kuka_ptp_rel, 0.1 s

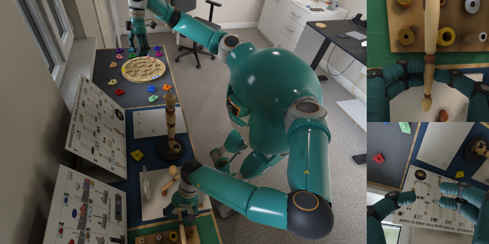R joints 97 82 -32 98 103 -114 -61, 484 -313 353, 15 11 -98, -29 96 6, 32, tips 0 -25 129, 12 24 131, -12 23 130. L joints 105 74 -98 115 71 -69 -120, 499 279 38, 21 18 -96, 96 -20 18, 8, tips 0 15 129, 12 -11 130, -12 -10 130. Torso joints 412. Base. Camera 606 513 822, -27 -62 -73, -93 35 4

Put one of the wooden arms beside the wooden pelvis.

R: PTP_REL {A1 -0.02, A2 0.06, A3 0.04, A4 0.06, A5 0.04, A6 0.01, A7 0.02}
R: GRIP(31.4)
L: PTP_REL {A1 0.47, A2 0.41, A3 0.31, A4 0.41, A5 0.54, A6 -0.51, A7 -0.22}
L: GRIP(0.0)
